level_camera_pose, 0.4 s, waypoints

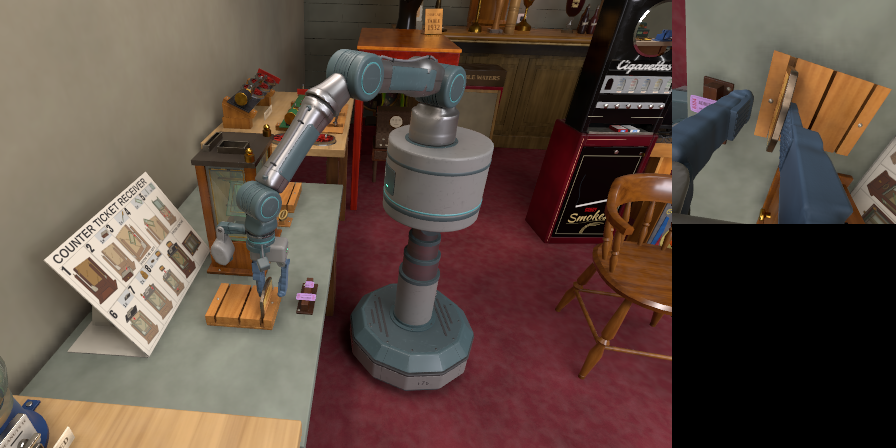R -165 666 772, -3 100 -1, -100 -2 8, 35. Base. Camera 743, 1 52 85, 100 -2 0
R459667443497600499400498508035 B500500500

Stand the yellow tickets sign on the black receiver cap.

R459667443497600499400498508000 B500499500
